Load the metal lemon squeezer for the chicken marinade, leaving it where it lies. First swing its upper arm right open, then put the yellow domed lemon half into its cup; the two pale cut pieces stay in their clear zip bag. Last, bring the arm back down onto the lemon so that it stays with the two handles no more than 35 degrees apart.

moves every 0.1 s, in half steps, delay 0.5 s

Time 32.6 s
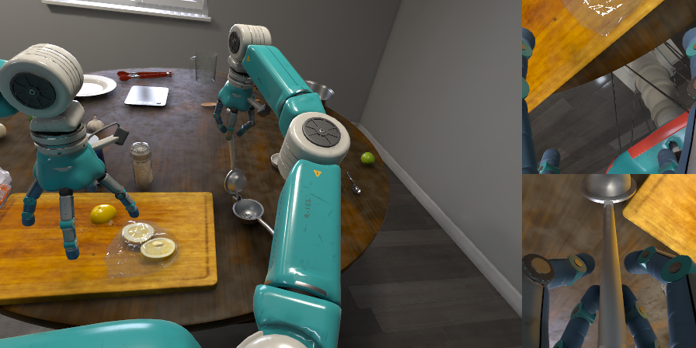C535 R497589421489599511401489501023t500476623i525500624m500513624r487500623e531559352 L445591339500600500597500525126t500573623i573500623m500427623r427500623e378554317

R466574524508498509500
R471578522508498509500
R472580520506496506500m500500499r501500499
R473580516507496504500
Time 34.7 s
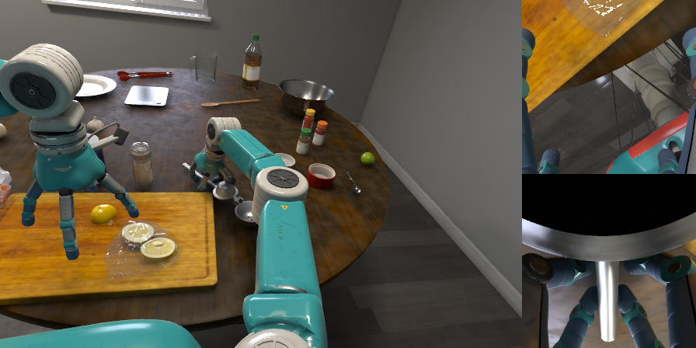C535 R479641436474594524403475492025t500476623i524500624m500515624r483500624e523588357 L445591339500600500597500525126t500573623i573500623m500427623r427500623e378554317

Rt500500502i499500500r501500500
Rt500500501r501500500
hold
Rt500498499
hold
Rt500497498
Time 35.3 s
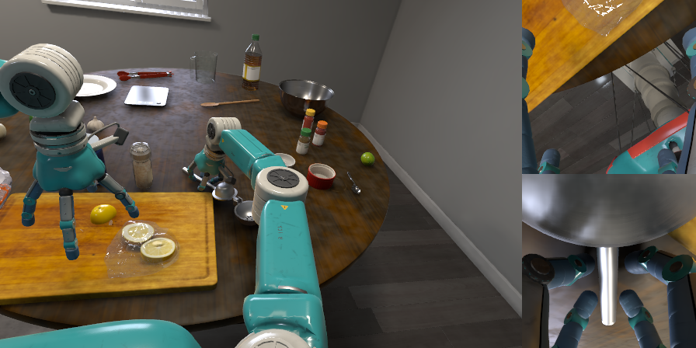C535 R479640436474594524403475493031t500477624i525500623m500521625r478500625e523588357 L445591339500600500597500525126t500573623i573500623m500427623r427500623e378554317

R501496498t500498500i501500499m500504498r496500498 L499496497
R501486498t500489501i510500500m500512498r488500499 L489492494e487488494
R501470496t500480501i519500500m500521499r480500499 L474488491e471476486
R497444490501496498500t500475500i525500500m500526500r474500500 L446480484e447478482
R491426482499488491500m500521500 L424470476e426480475
R475426468499470478500 L408466473e414468460
R460436455499456466500t500497500r494500499 L398464470e409472452
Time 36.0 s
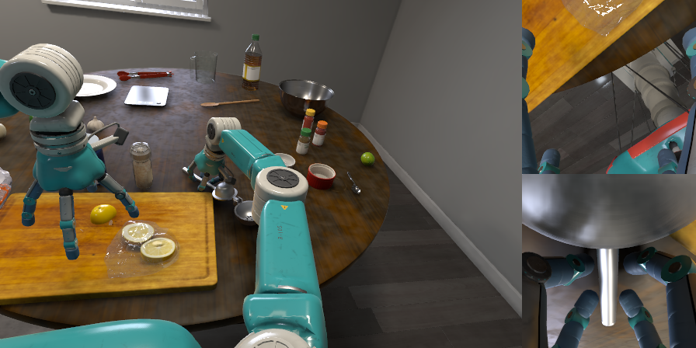C535 R479641436474594524403475492033t500475622i524500623m500521625r478500624e523588357 L444591339500600500597500525126t500573623i573500623m500427623r427500623e377554317

R456446449503450459500 L397462469e412482449
R454454448505448460500 L398462471e417478440
R454460448507448460500 L400462472e421478433
R455462447511452462500 L402462471e429488436
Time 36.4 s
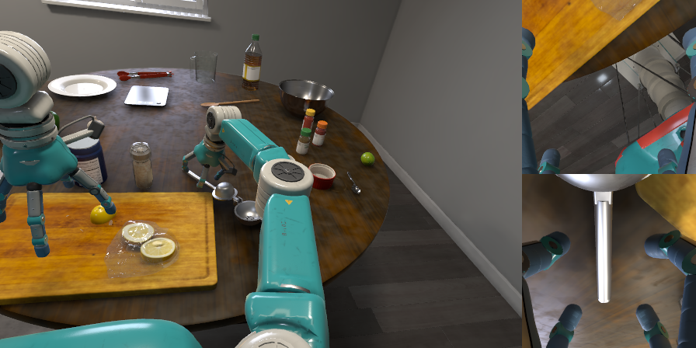C535 R478631434475594523403477489080t500452623i546500623m500545624r455500624e523582357 L434588336500600500597500525126t500573623i573500623m500427623r427500623e367550313

R453468446511454462500 L406464472e437486430
R452472450511454462500 L414468475e449488434
R447480450511454462500 L437476481
R447486452512456460500 L462484487
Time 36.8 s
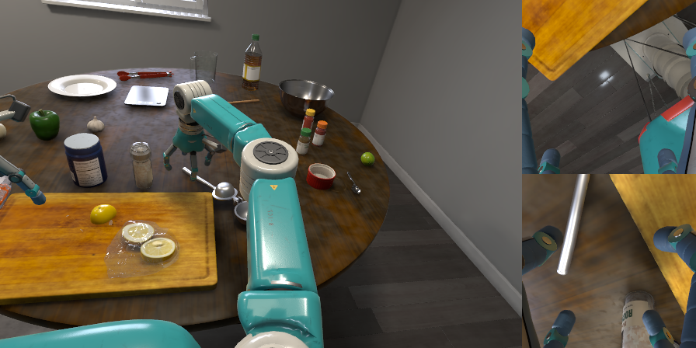C535 R470619425495598518410504456089t500449623i550500623m500551624r449500623e514573357 L412580331501600500597500525126t500573623i573500623m500427623r427500623e348544302

R446494454510456459500 L485490495
R446500454510458459500
R443506455510458457500
R443510457512458458500 L501498498
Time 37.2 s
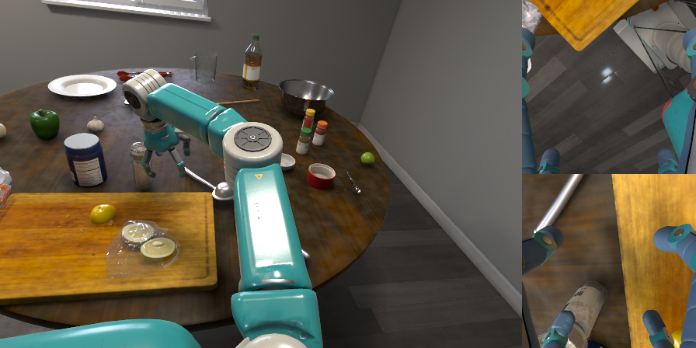C535 R460613414516595527436531430089t500449623i551500623m500551624r449500623e507566355 L392573325501600500597499525126t500573623i573500623m500427623r427500623e334541287

R443514457517456457500
R445514458521456458500
R445514456524454460500
R448516459527456465500
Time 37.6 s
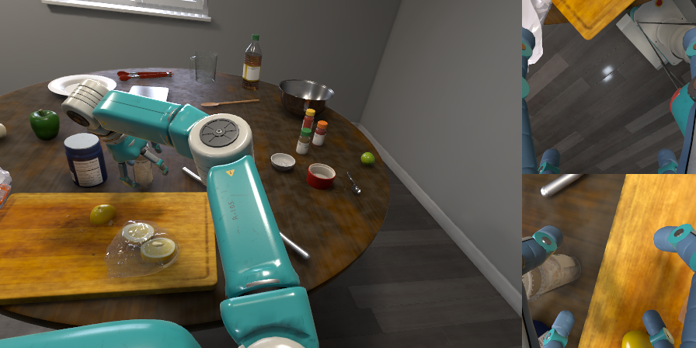C535 R448611405533585541474550418089t500449623i551500623m500551624r449500623e495563351 L386571324500600500597500525126t500573623i573500623m500427623r427500623e331542284

R457530464525462470500
R467544472520470479500
R482542485512482489500
R494530494
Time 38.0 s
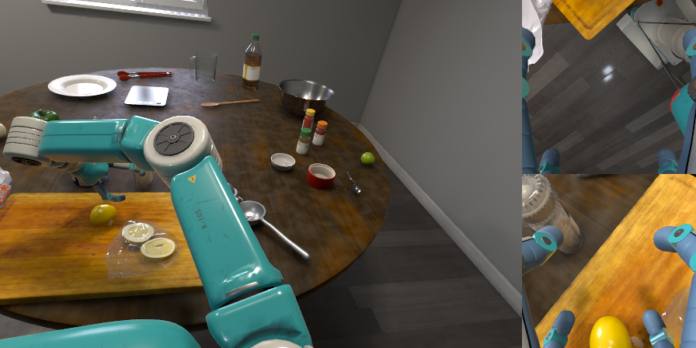C535 R436614397542566562519561423089t500449623i551500623m500551624r449500623e481564346 L386571324500600500597500525126t500573623i573500623m500427623r427500623e331542284

R501514498
R501502498500500500500
hold
hold
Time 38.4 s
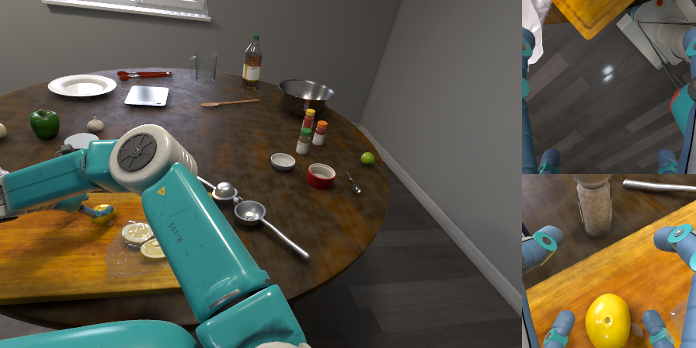C535 R426620391534545583553564444089t500449623i551500623m500551624r449500623e473566341 L386571324500600500597500525126t500573623i573500623m500427623r427500623e331542284

hold
R501498498
L501496496
hold
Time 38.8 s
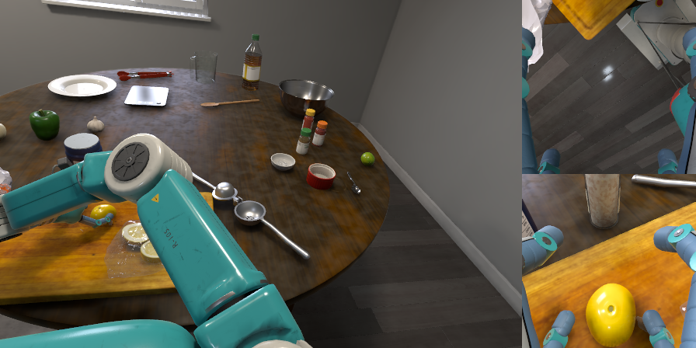C535 R425624390532542585556564447089t500449623i551500623m500551624r449500623e472569341 L386571324500600500597500525126t500573623i573500623m500427623r427500623e331542284

hold
R500498500 L501496498
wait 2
R504500499
R506504502
R507506504
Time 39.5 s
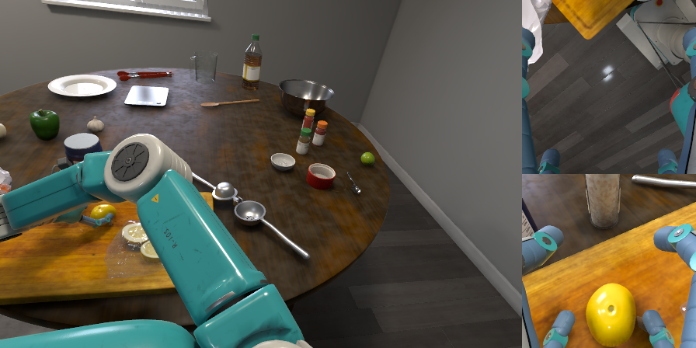C535 R425624390532542585556564447089t500449623i551500623m500551624r449500623e472569341 L387571324500600500597500525126t500573623i573500623m500427623r427500623e331541284

R504506506
R503506503
R502508501
R503508499
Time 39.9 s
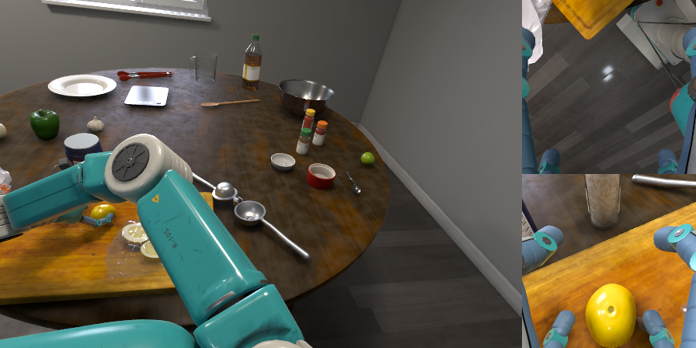C535 R425625391532542585556564447089t500449623i551500623m500551624r449500623e472569341 L387571324500600500597500525126t500573623i573500623m500427623r427500623e331541284

R502508501
R502508501
R504510501
R501496498
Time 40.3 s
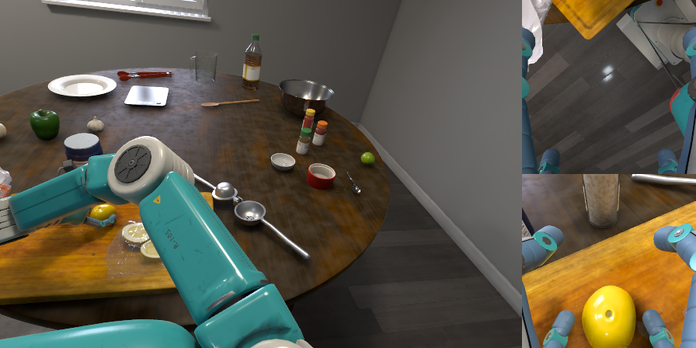C535 R426627392532542585556564447089t500449623i551500623m500551624r449500623e472571341 L387571324500600500597500525126t500573623i573500623m500427623r427500623e331541284

hold
hold
hold
hold
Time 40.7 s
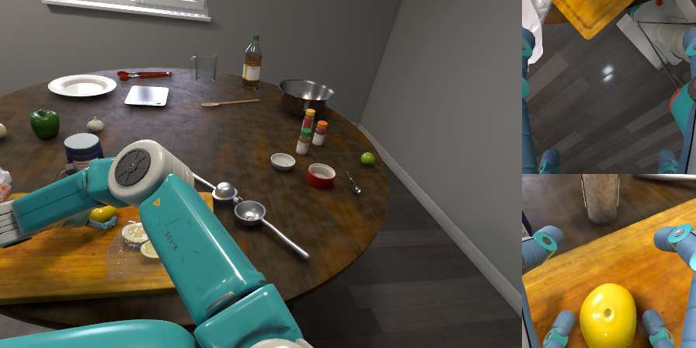C535 R426629392532542585556564447088t500449623i551500623m500550623r449500623e472572342 L387571324500600500597500525126t500573623i573500623m500427623r427500623e331541284

hold
R501498498t500504500i497500500m500498499r503500500
R501500498t500512500i489500500m500490499r511500500
Rt500512500i488500500m500489500r512500500
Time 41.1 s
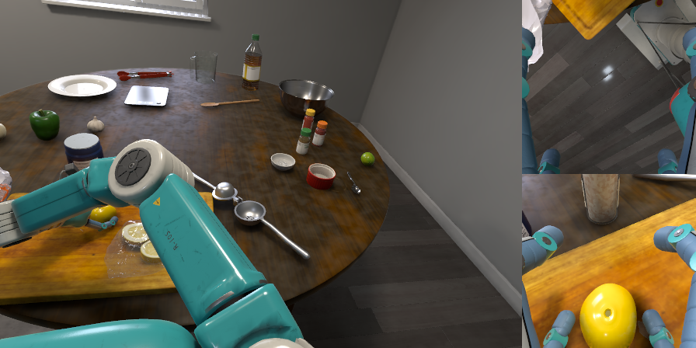C535 R426629392532542585556564447089t500449623i551500623m500551624r449500623e472572342 L387571324500600500597500525126t500573623i573500623m500427623r427500623e331541284

R501500498t500501500i496500500m500497500r504500500
R501500498t500506499i490500499m500490499r510500499
R501500498t500501500i499500500m500499500r501500500
R501500498t500506499i493500499m500493499r507500499
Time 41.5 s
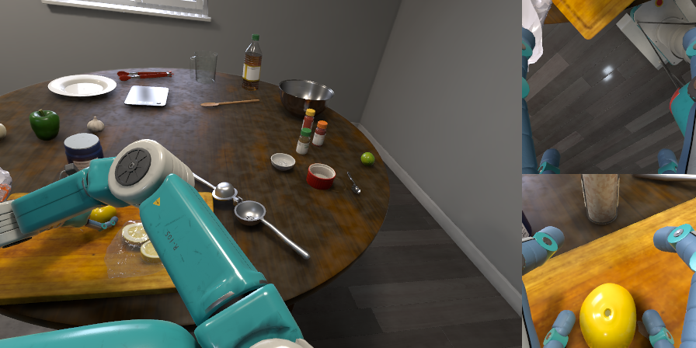C535 R426629392532542585556564447086t500451623i549500623m500550623r450500623e472572342 L387571324500600500597500525126t500573623i573500623m500427623r427500623e331541284

R501500498t500501500i501500500m500498500r502500500
Rt500504500i494500500m500494500r506500500
Rt500499501i502500501m500498501r501500501
hold
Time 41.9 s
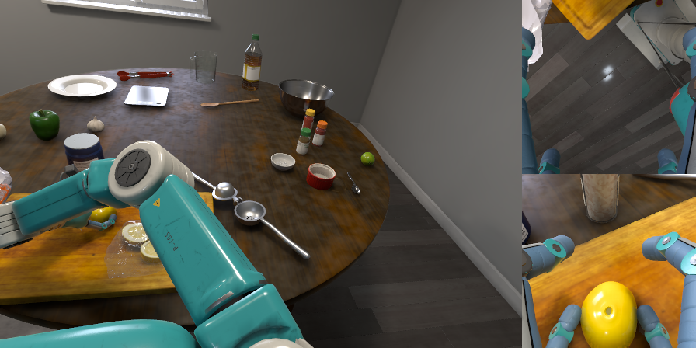C535 R426629392532542585556564447068t500460623i539500623m500541623r460500623e472572342 L387571324500600500597500525126t500573623i573500623m500427623r427500623e331541284

Rt500498500m500498500r501500500
R500492500i502500500
R500484500r502500500
R500470500
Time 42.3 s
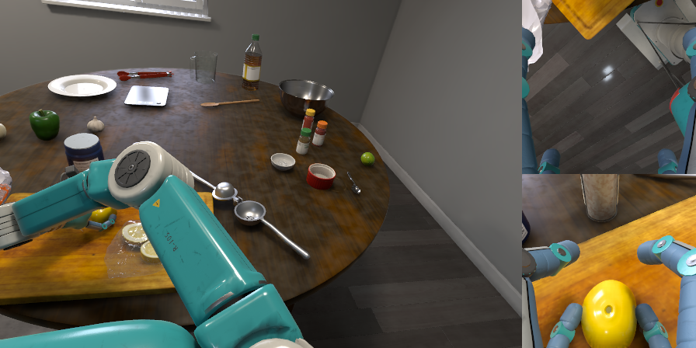C535 R426630392532542585556564447063t500463623i535500623m500540623r461500623e472573342 L387571324500600500597500525126t500573623i573500623m500427623r427500623e331541284

R501462498m500497499
R501464498r504500499
R501468498m500496499
R503480499
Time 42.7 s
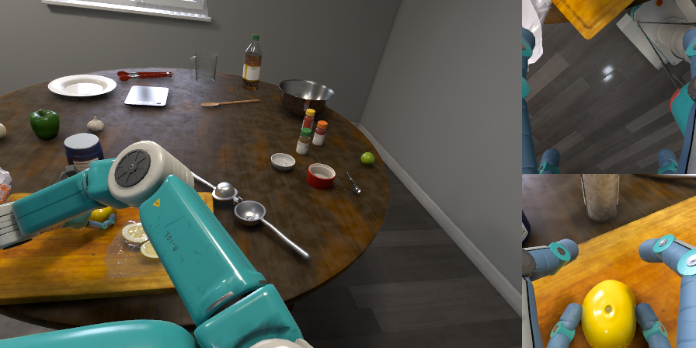C535 R426629392532542585556564447065t500461623i538500623m500540624r460500623e472573342 L387571324500600500597500525126t500573623i573500623m500427623r427500623e331541284

R501490498r504500499
R501496498
Rm500496500r504500499
hold
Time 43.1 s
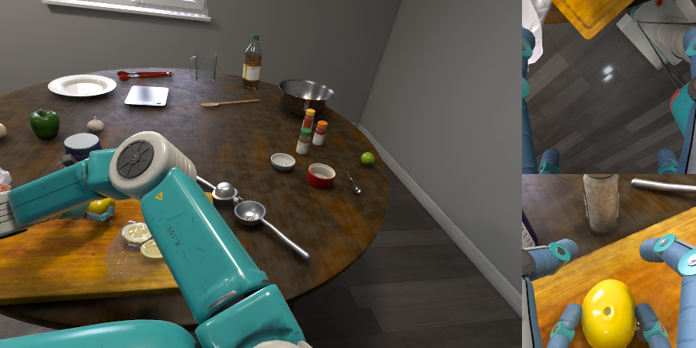C535 R426623392532542585556564447065t500461623i539500623m500540623r460500623e473569342 L387571324500600500597500525126t500573623i573500623m500427623r427500623e331541284

Rm500495500r504500500
Rt500490501i507500501
Rt500490500
Rt500490500i507500500
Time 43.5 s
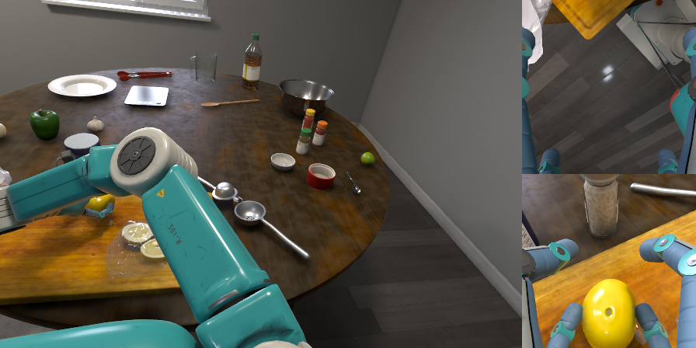C535 R426621392532542585556564447065t500461623i539500623m500540623r461500623e473567342 L387571324500600500597500525126t500573623i573500623m500427623r427500623e331541284

Rt500490499i507500500
Ri507500500
Ri507500500
Rt500497500i506500499
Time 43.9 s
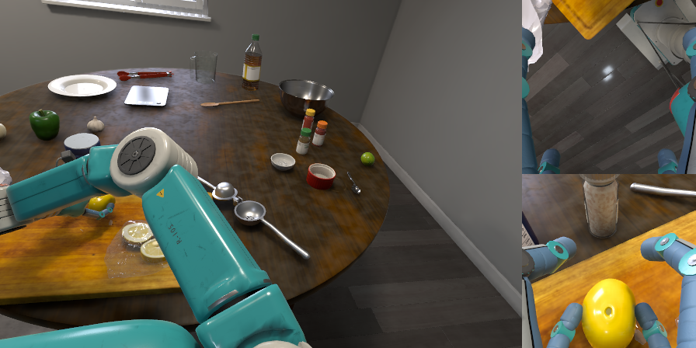C535 R426621392532542585556564447069t500457624i541500624m500539623r461500623e473567342 L387571324500600500597500525126t500573623i573500623m500427623r427500623e331541284

Ri505500499
Ri504500499
hold
hold
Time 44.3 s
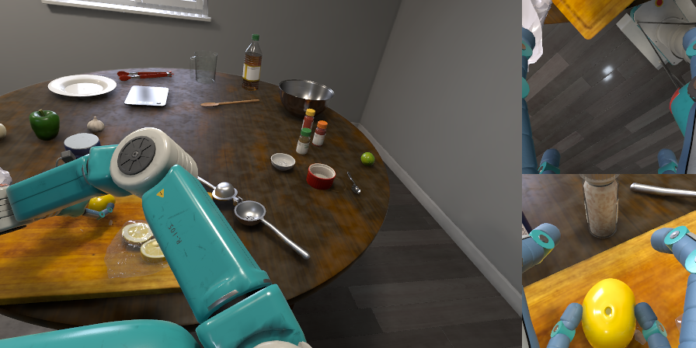C535 R426621392532542585556564447080t500446623i550500624m500539623r461500623e473567342 L387571324500600500597500525126t500573623i573500623m500427623r427500623e331541284

R508488501497502501500
R520478503492508504500
R547470505480520508500
R573468510470532513500
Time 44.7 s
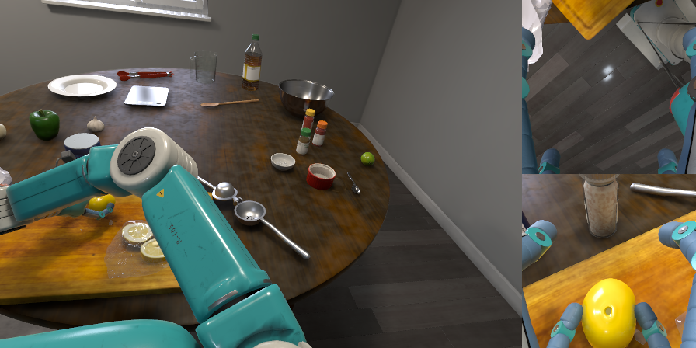C535 R426621392532542585556564447082t500443623i555500623m500539623r461500623e473567342 L387571324500600500597500525126t500573623i573500623m500427623r427500623e331541284

R592468516466542520500
R598472517462546525500
R598476517462548529500
R594482515466548533500
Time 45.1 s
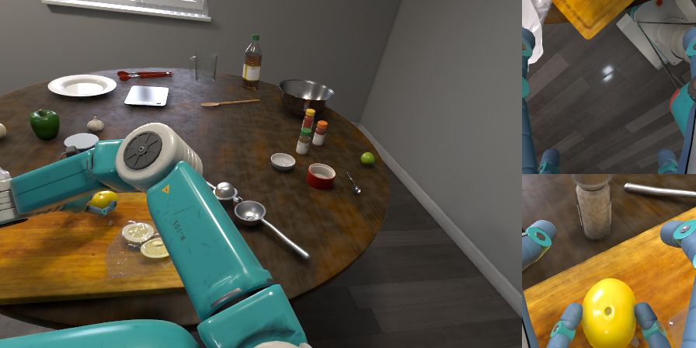C535 R429619393535546581552563442082t500443623i556500623m500539623r461500623e475566342 L387571324500600500597500525126t500573623i573500623m500427623r427500623e331541284

R590484514469550536500
R584488514473550537500
R582492513476550538500
R581494511479548542500
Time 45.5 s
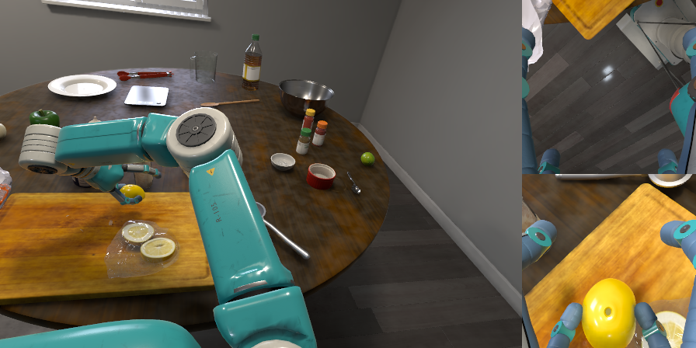C535 R449614395546571553520550416082t500443623i556500623m500539623r461500623e490561349 L387571324500600500597500525126t500573623i573500623m500427623r427500623e331541284

R579496510483548543500
R579498510488548542500
R575500509491548544500
R571504507496548543500
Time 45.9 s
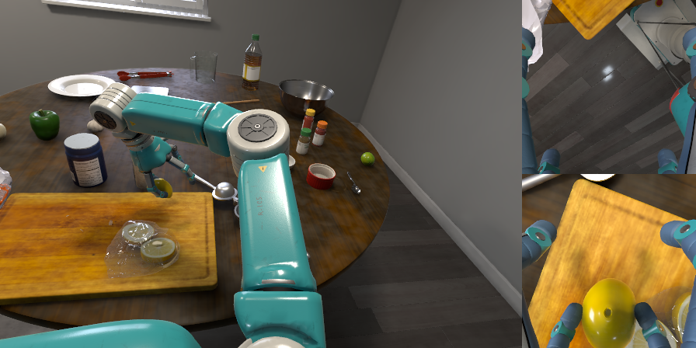C535 R468612397536591520476530408082t500443623i556500623m500539623r461500623e510561354 L387571324500600500597500525126t500573623i573500623m500427623r427500623e331541284

R568508506500548542500
R566510506504548544500
R561514506509548543500e601512446
R559516506512548540500
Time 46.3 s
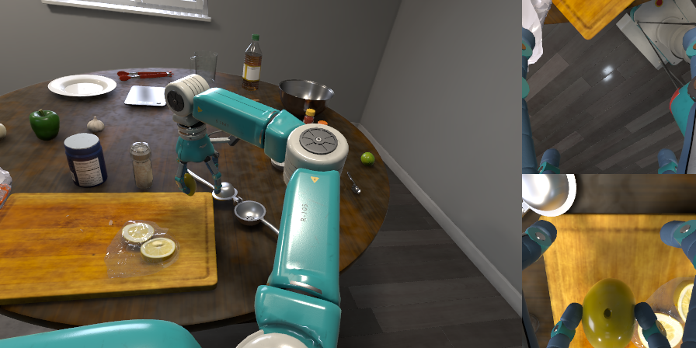C535 R484613399508600501439506421082t500443623i556500623m500539623r461500623e533564353 L387571324500600500597500525126t500573623i573500623m500427623r427500623e331541284

R558516503514546539500
R556518502517546537500
R552530503520544534500
R546540503519538530500
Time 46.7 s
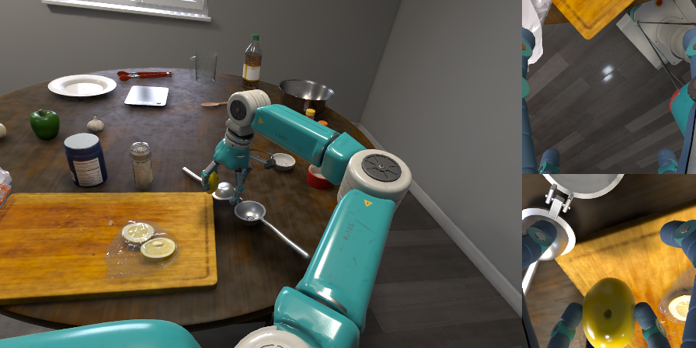C535 R498616400477597506417483447082t500443623i556500623m500539623r461500623e556568346 L387571324500600500597500525126t500573623i573500623m500427623r427500623e331541284

R530548500514524520500
R515548499508512509500
R504540499
R501532498t500498500
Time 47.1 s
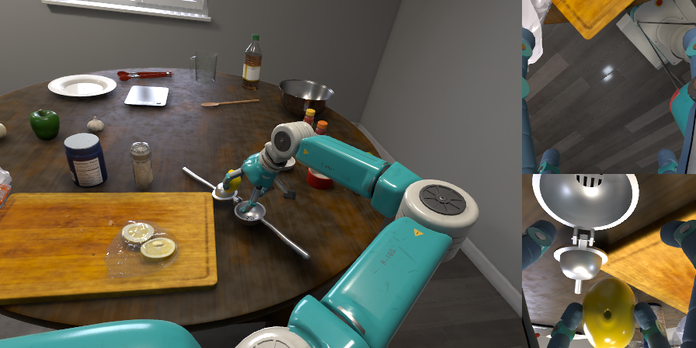C535 R509621402457585529410463475082t500443623i556500623m500539623r461500623e575570331 L387571324500600500597500525126t500573623i573500623m500427623r427500623e331541284

R503518497497500497500
R506510494492500491500t500499500
R507504492489500488500t500501500
R506504494487500487500
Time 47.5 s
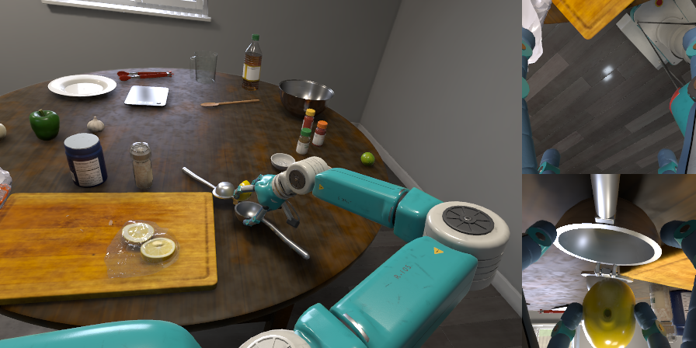C535 R515631402453577544412455485082t500443623i556500623m500538623r461500623e582572323 L387571324500600500597500525126t500573623i573500623m500427623r427500623e331541284

R506502494489500488500
R506502494491500489500
hold
hold
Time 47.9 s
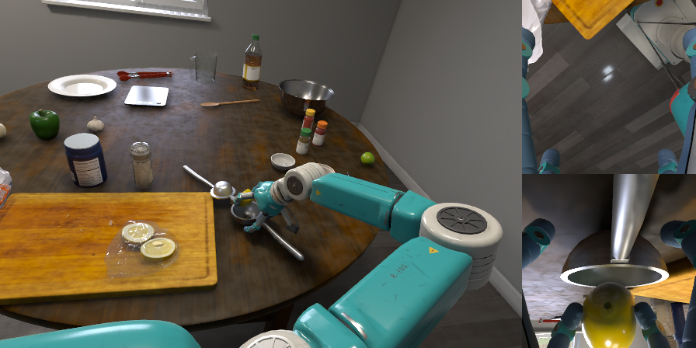C535 R516635401456580541410458486083t500442623i556500623m500538623r461500623e582574324 L387571324500600500597500525126t500573623i573500623m500427623r427500623e331541284

R501496498500500500500
hold
Rm500506500r493500500
hold
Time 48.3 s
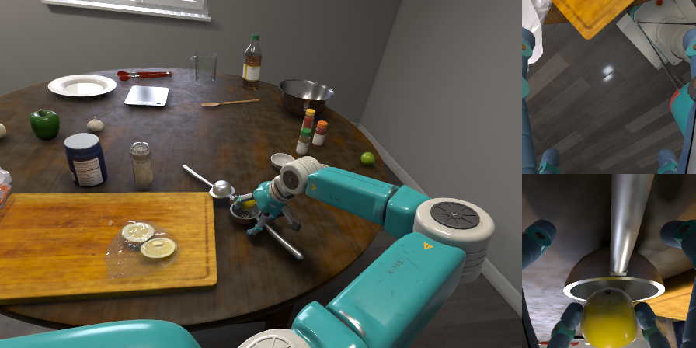C535 R517636400463586534407464490082t500443623i556500623m500538623r461500623e580574326 L387571324500600500597500525126t500573623i573500623m500427623r427500623e331541284

Rm500507500r493500500
Rm500507500r493500500
Rm500506500r494500500
Rm500506499
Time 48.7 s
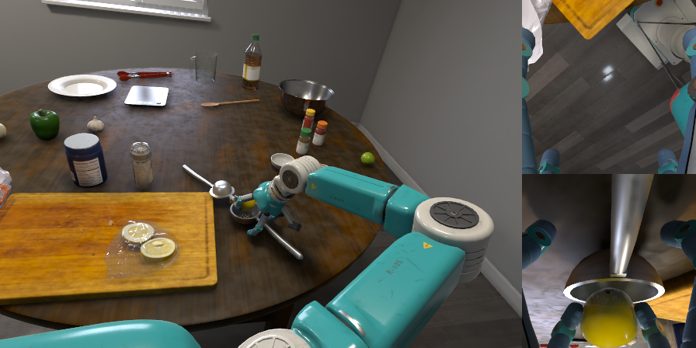C535 R517636400463587534407465490082t500443623i556500623m500539623r461500623e580574326 L387571324500600500597500525126t500573623i573500623m500427623r427500623e331541284

hold
Rm500502500
Rm500501500r499500500
hold
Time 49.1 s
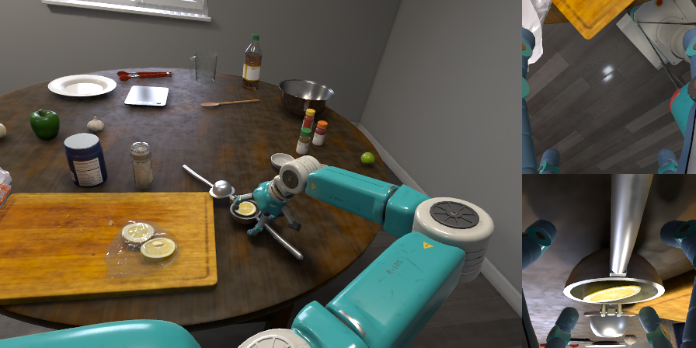C535 R517636400463586534407465490090t500443623i556500623m500547624r452500623e580573326 L387571324500600500597500525126t500573623i573500623m500427623r427500623e331541284

hold
R500486500t500512500i491500500m500491500r508500500
R500470500t500515500i488500500m500488500r511500500
R497442501i488500500m500488500r511500500
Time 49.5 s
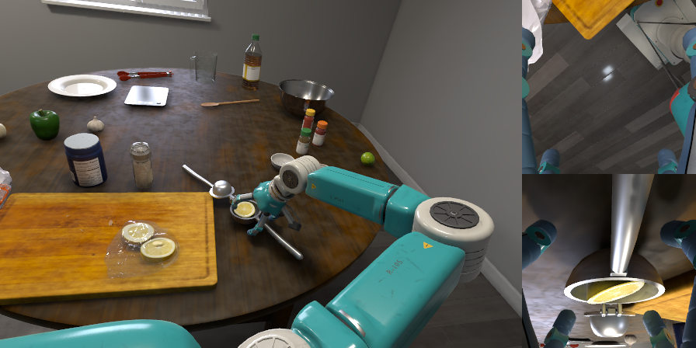C535 R517636400463586534407465490094t500443623i556500623m500551623r450500623e580573326 L387571324500600500597500525126t500573623i573500623m500427623r427500623e331541284

R490424505499500497500t500507500i488500500m500488500r512500500
R473418524496500494500t500504500i488500500m500488500r512500500
R452428543492502491500t500509500i488500500m500488500r512500500
R434450558489502490500t500512500i488500500m500488500r513500500e422490575
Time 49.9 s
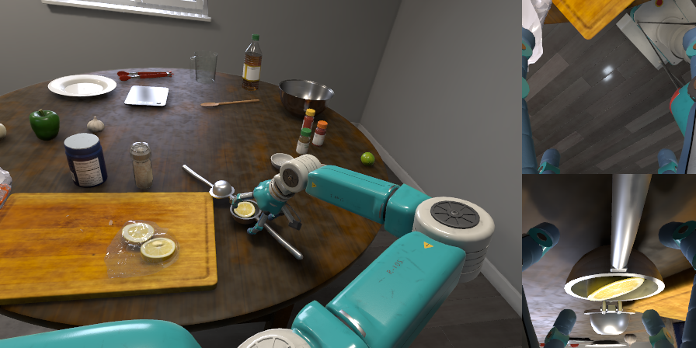C535 R517635400463586534407465490085t500449623i552500623m500547623r452500623e580573326 L387571324500600500597500525126t500573623i573500623m500427623r427500623e331541284

R424470567489502488500t500512500i488500500m500495500r506500500
R421490570491502489500t500512500i490500500m500495500r506500500
R424506569492504491500t500505500i495500500m500497500
R426520568494504494500t500505500i496500500m500497500
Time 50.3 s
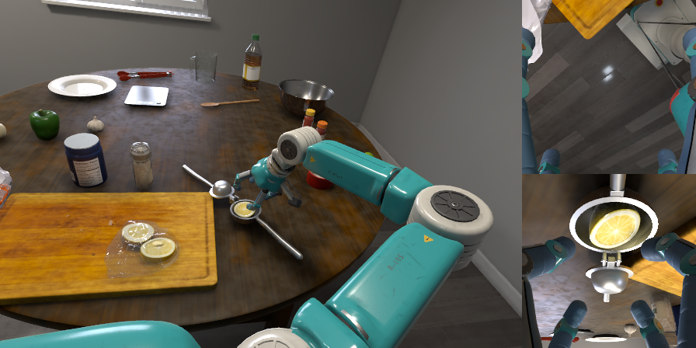C535 R513620404466588533406467491060t500460623i538500623m500533623r466500624e577570328 L387571323500600500597500525126t500573623i573500623m500427623r427500623e331541284

R427532564t500505498i491500497m500491497r510500496
R437544555499502497500t500502500i498500500m500499500r501500500
R451556545499502497500r499500500
R471562530
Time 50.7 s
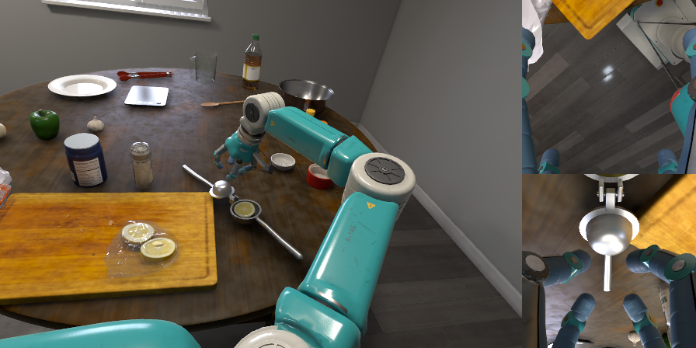C535 R498615418473593526404474495037t500474623i525500623m500525623r475500624e558569345 L387571324500600500597500525126t500573623i573500623m500427623r427500623e331541284

R483560518500502500500
R496548507
R497532501i501500500
R501514498
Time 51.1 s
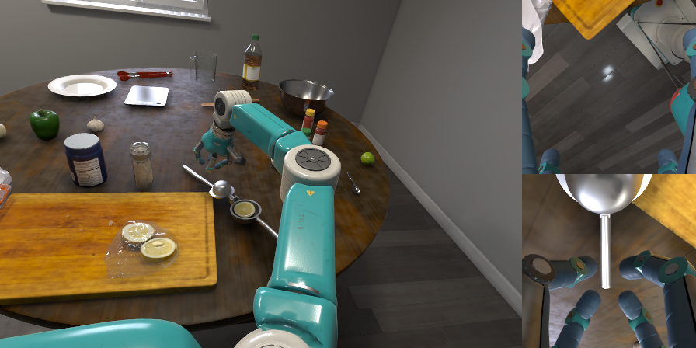C535 R484623431477594523403477497029t500478622i520500622m500520622r480500622e533574355 L386571324500600500597500525126t500573623i573500623m500427623r427500623e331541284

hold
hold
hold
R502498501
